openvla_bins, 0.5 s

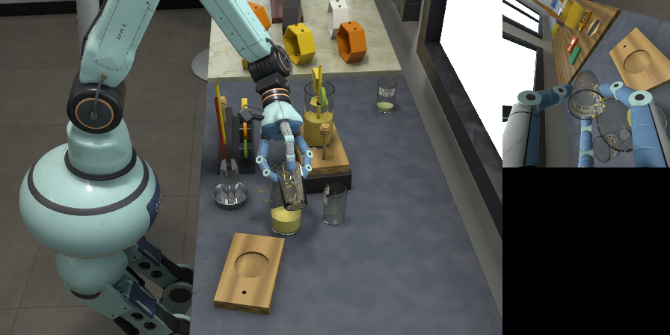R 77 8 1265, 15 91 -39, -6 40 91, 45, tips 0 -30 146, 27 15 146, -27 16 146. Base. Camera 997, -4 -77 -63

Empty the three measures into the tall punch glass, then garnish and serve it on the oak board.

150 155 97 199 120 135 54 128 129 128 127 128 128 128 128 128 128 128 128
